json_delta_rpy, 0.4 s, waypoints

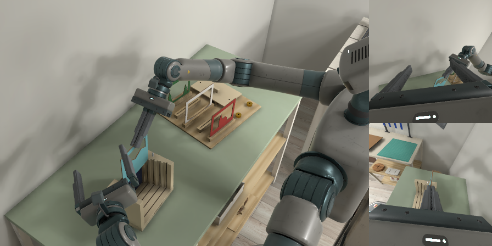R 611 245 289, -4 73 -68, 100 7 1, 2. L 570 437 408, 77 -63 -11, -54 -74 41, 128. Base. Camera 32 896 1223, 38 -61 -70, -83 -55 4

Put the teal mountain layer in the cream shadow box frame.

{"right": {"position": {"x": -0.5, "y": 0.0, "z": -71.0}, "grip": 0.00}, "base": {"forward": -0.2, "left": -0.1, "turn_left": 0.0}}
